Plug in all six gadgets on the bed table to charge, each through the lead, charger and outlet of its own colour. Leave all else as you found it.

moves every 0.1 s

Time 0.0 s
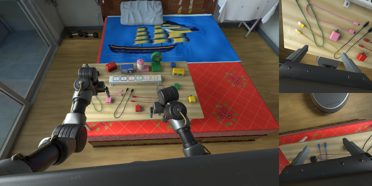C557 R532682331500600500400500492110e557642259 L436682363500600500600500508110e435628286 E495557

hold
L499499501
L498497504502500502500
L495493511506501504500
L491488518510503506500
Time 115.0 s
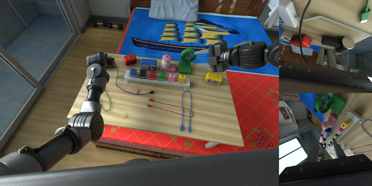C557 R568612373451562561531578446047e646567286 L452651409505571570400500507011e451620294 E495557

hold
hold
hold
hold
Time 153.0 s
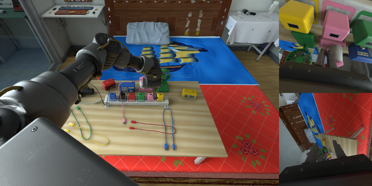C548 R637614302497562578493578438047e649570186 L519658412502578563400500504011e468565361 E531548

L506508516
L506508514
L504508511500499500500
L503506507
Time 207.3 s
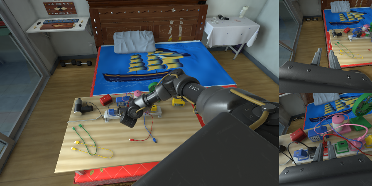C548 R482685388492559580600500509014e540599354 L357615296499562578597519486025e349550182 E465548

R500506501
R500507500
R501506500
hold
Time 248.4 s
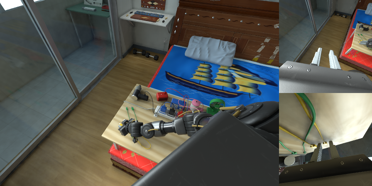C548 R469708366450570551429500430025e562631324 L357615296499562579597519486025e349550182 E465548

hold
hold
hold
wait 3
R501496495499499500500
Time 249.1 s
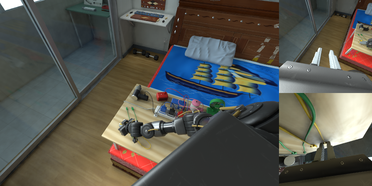C548 R469708366450570551429500430011e562631324 L357615296499562578597519486025e349550182 E465548

R503492489499498499500
R507485479498496499500
R512479471497494498500e526491505
R522475465495489497500e537483511
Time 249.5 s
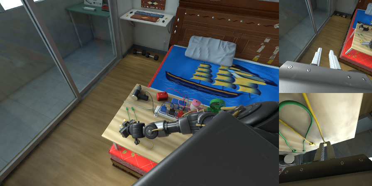C548 R471703358449573546432499426011e569629324 L357615296499562579597519486025e349550182 E465548

R532474463493484496500e545474516
R543477465492479495500e549466519
R548480469492476494500e546459521
R553484474493474493500
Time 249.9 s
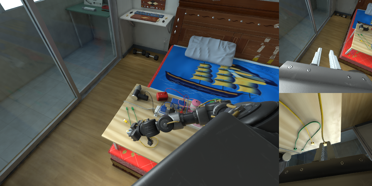C548 R486693345445579526453496412011e587617331 L357615296499562579597519486025e349550182 E465548

R557486477494473493500
R559488480496473493500
R560489483497473493500
R561491486499474494500
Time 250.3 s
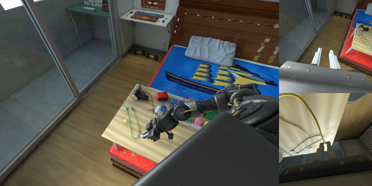C548 R508688336448585502486494401011e602600336 L357615296499562579597519486025e349550182 E465548

R562492489502475494500
R563493490504476495500
R561494493506478495500
R563495494509479495500
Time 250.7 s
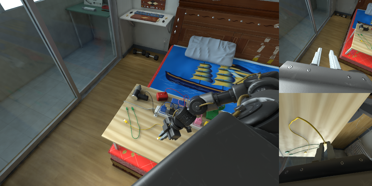C548 R533685332455589490518499402011e613585334 L357615296499562579597519486025e349550182 E465548

R563496495511480494500
R562496498514481494500
R561497500516483494500
R562498502517485493500
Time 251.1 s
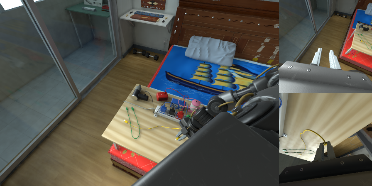C548 R558683331465594497544513411011e622570330 L357615296499562579597519486025e349550182 E465548

R562498502518487491500
R563499503519488490500
R563499504520489488500
R563500505520490487500
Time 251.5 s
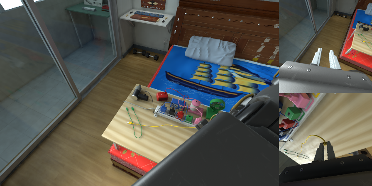C548 R582683332477596515561526425011e627559327 L357615296499562579597519486025e349550182 E465548

R564500506520492485500
R565500506520494483500
R565500507519495481500
R565501507517497480500
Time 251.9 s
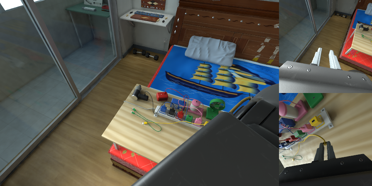C548 R608683334496592538574528440011e628560325 L357615296499562579597519486025e349550182 E465548

R565502507515498479500
R565503507513499479500
R564504507511500478500
R564505507509501479500
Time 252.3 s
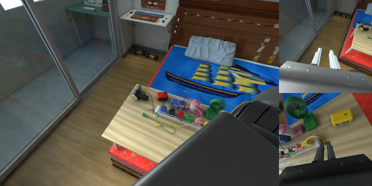C548 R634683337520582554582516446011e629567322 L357615296499562579597519486025e349550182 E465548

R562506506507502481500
R553507506505502485500e498518496
R543507505503502490500
R529506505501502494500
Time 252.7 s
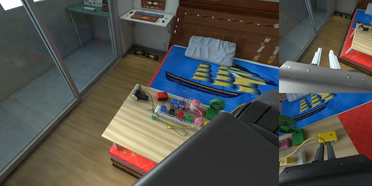C548 R655685339537572559584502445011e629574319 L357615296499562579597519486025e349550182 E465548

R520505503
R509503502500501498500
hold
hold
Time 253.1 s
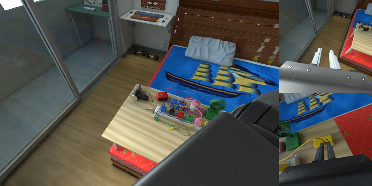C548 R660687340540571559583499444011e629576319 L357615296499562578597519486025e349550182 E465548

hold
hold
R503501503
R506503506500501501500
R509506509500502501500
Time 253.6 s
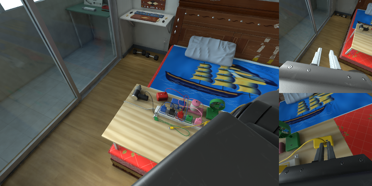C548 R662687341540571559583500444011e629576319 L357615296499562578597519486025e349550182 E465548

R510508511500502500500
R509508511500502500500
R507508508500502500500
R505506505
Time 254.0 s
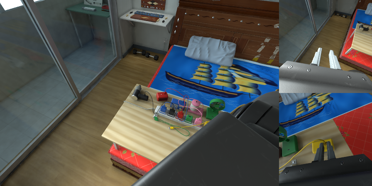C548 R665690344541571558581500442011e628578319 L357615296499562578597519486025e349550182 E465548

R502505502
R501505500
R500506500
R500506500
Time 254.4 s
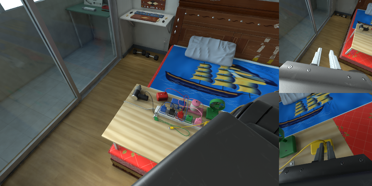C548 R666693345542571557581500441011e628580318 L357615296499562578597519486025e349550182 E465548

R500506500
R500505500
hold
hold
R500506500
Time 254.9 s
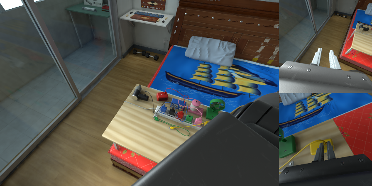C548 R666693345542570558581500441011e628582318 L357615296499562579597519486025e349550183 E465548

R500508500
R500509500
R501509500
R501509500
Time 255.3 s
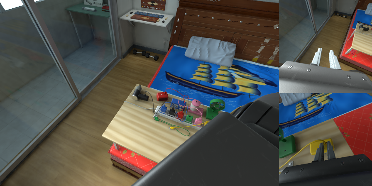C548 R667694346542569558581500441011e628583318 L358615296499562579597519486025e350550183 E465548

hold
hold
hold
hold
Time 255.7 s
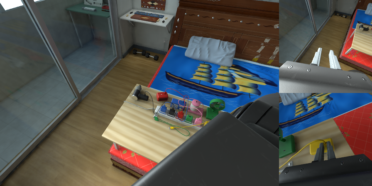C548 R666695346542570558581500441011e628583318 L358615296499562579597519486025e349550183 E465548

R500502500
R500500500
R500499500
R500499500500500500510
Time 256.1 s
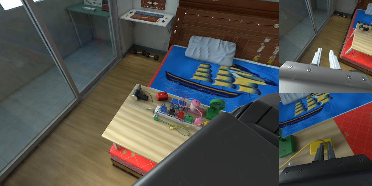C548 R665695345541571557581500441011e627582318 L357615296499562578597519486025e348550182 E465548

R500499500500500500500
hold
hold
R500500500
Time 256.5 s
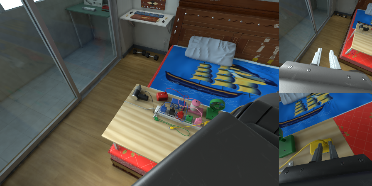C548 R666694345542571557581500441021e627582318 L357615296499562579597519486025e349550182 E465548

R499498498
R497494496
R495488492
R493482490
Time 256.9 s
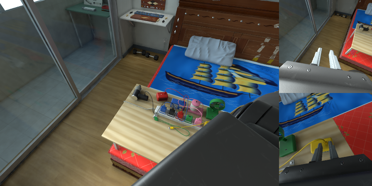C548 R664692344541571557581500441021e628580318 L357615296499562578597519486025e349550182 E465548

R493477489
R493476489
R494480491
R496486494
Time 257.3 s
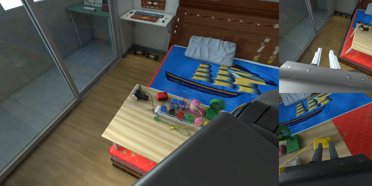C548 R662683340542571557581500441021e629572320 L357615296499562578597519486025e349550182 E465548

hold
R500497500
hold
hold
hold
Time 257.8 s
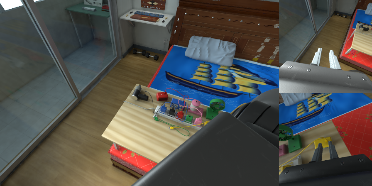C548 R661681339542571557581500441021e629571320 L357615296499562578597519486025e349550182 E465548

R498494495500501502500
R494487491498503505500
R486480487495508514500
R478478487492513522500
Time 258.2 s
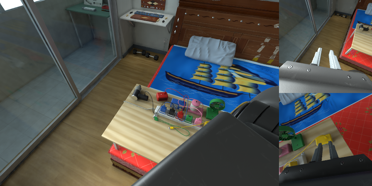C548 R659677336538576553578505437021e629564322 L357615296499562579597519486025e348550182 E465548

R471481488490518526500
R467488491488521527500
R464493493486522527500
R463495495484524526500
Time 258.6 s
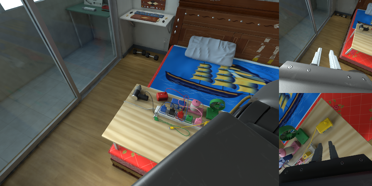C548 R645671332516594530550519415021e628547326 L357615296499562578597519486025e349550182 E465548

R461497496483525524500
R459498497482526522500
R457499498482526520500
R454500500481527518500
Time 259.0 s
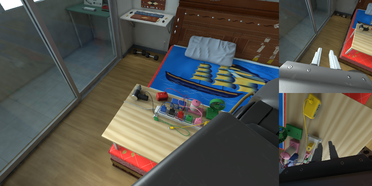C548 R631671331497600509518509402021e626539327 L357615296499562578597519486025e349550182 E465548

R450502502480529516500
R447504504481530514500
R443507507483530511500
R440509509485529508500
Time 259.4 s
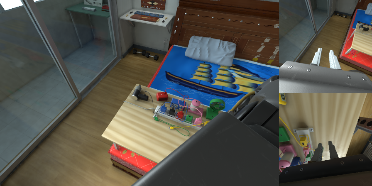C548 R607673333475596489474482405021e626542327 L357615296499562578597519486025e349550182 E465548

R439512512490527505500
R441515514495524502500
R443519517502521498500
R446522519507519496500
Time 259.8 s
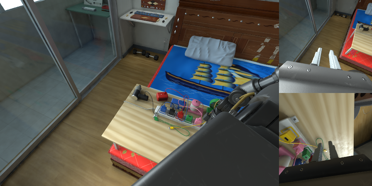C548 R584679339471595493446478419021e626554328 L357615296499562578597519486025e349550182 E465548

R449527521511516494500
R455532523513513493500
R469534522513509494500
R482533519511506495500
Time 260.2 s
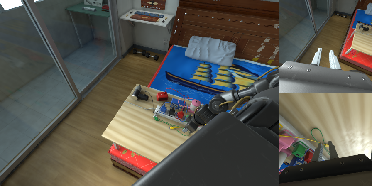C548 R569692348479597513431495427021e623573329 L357615296499562578597519486025e349550182 E465548

R495526512507503497500
R499518508
R502509503
hold
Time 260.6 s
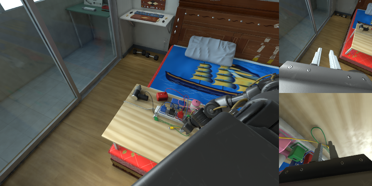C548 R568698351481597518430500428021e620581329 L357615296499562578597519486025e349550182 E465548

hold
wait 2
R499505500500501500500
R498510501
R496517501
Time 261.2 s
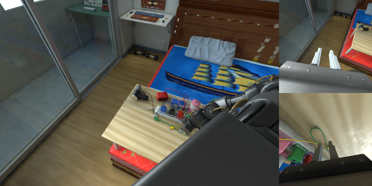C548 R567700351481597518430500429021e619583329 L357615296499562578597519486025e349550182 E465548

R496520502e491517501
R496519501
R498515502
R499511501
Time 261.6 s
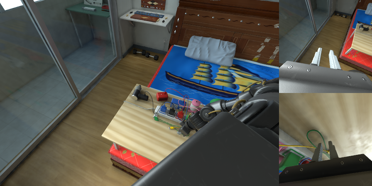C548 R566707352481597518430499429021e616589328 L357615296499562578597519486025e349550182 E465548

R500507500
R500503500
R500501500
hold
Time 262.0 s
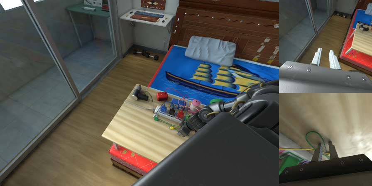C548 R566709352481597518430500429021e615591328 L357615296499562579597519486025e349550182 E465548

R500500500501500500479
hold
hold
hold
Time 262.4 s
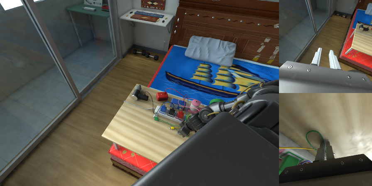C548 R566709352481596519430500429003e616591328 L357615296499562578597519486025e349550182 E465548

hold
hold
hold
hold
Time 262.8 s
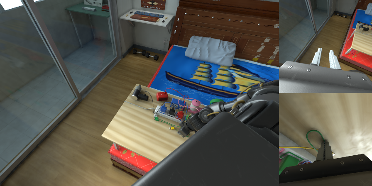C548 R566709352481596519430500429002e616591328 L357615296499562578597519486025e349550182 E465548

hold
hold
R497497500
R494492499500501500500
